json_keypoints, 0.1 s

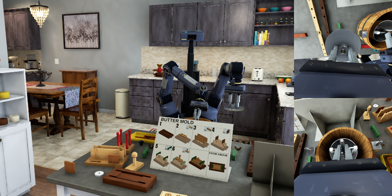R 542 108 222, 75 -12 -65, -16 -99 0, 11. L 568 333 325, 0 -1 -100, -31 -95 0, 33. Base. Camera 2261 248 669, -95 -26 -18, -26 97 0
{"right": {"points": [451.6, 122.4, 300.0, 544.3, 123.3, 222.3, 539.3, 92.7, 222.2]}, "left": {"points": [567.5, 334.1, 445.5, 559.3, 308.2, 325.6, 575.8, 358.8, 325.3]}, "base": [0.0, 0.0, 0.000]}

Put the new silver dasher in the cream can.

{"right": {"points": [450.8, 122.4, 276.2, 542.6, 117.8, 198.4, 539.4, 98.0, 198.3]}, "left": {"points": [567.5, 334.1, 445.7, 561.7, 315.6, 325.8, 573.4, 351.5, 325.7]}, "base": [0.1, 0.0, 0.000]}
